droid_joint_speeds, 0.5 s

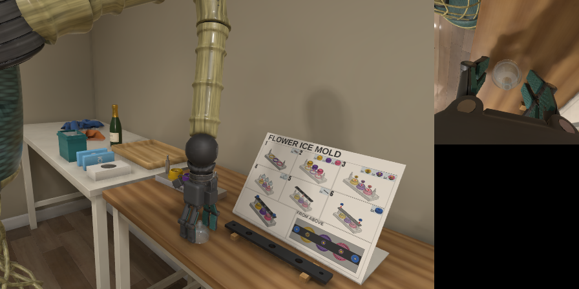R joints 119 13 -21 132 -43 18 -57, 426 -419 28, 1 0 -100, 98 -21 1, 76. Torso joints 824. Base. Camera -172 -769 451, 86 44 -25, 47 -88 6

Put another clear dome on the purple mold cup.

[-0.03, 0.00, 0.01, -0.02, 0.01, 0.01, 0.00, 0.32, 0.000, 0.000, 0.000, 0.000]
